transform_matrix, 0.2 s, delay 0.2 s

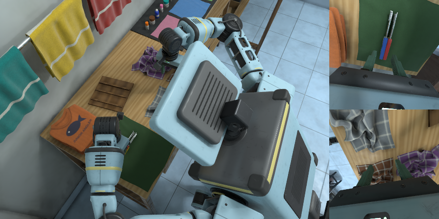R 487 -251 909, -1 0 -100, 100 -1 -1, 62. L 539 149 872, 0 0 -100, -100 8 0, 42. Base. Camera 217 372 1811, 21 -43 -88, -91 -41 -2
right matrix: 0.012 1.000 -0.008 0.487 1.000 -0.012 0.001 -0.251 0.001 -0.008 -1.000 0.909; gripper: 0.062
left matrix: -0.083 -0.997 0.004 0.539 -0.997 0.083 -0.003 0.149 0.003 -0.005 -1.000 0.872; gripper: 0.042
base: 0.000 0.000 0.000

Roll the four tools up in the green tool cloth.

right matrix: 0.043 0.999 -0.009 0.514 0.999 -0.043 0.000 -0.181 0.000 -0.009 -1.000 0.907; gripper: 0.054
left matrix: -0.084 -0.996 0.005 0.553 -0.996 0.084 -0.003 0.155 0.003 -0.005 -1.000 0.874; gripper: 0.039
